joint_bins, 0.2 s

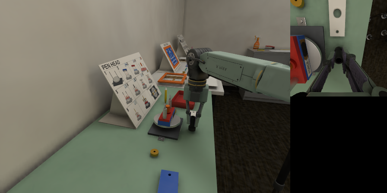R joints -57 99 81 122 77 92 39, 628 -33 850, 0 0 -100, -97 25 0, 17. Torso joints 590. Camera 761 541 1186, 9 -92 -38, -100 -9 -2

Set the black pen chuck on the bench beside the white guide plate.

128 127 130 129 130 127 128 1 128
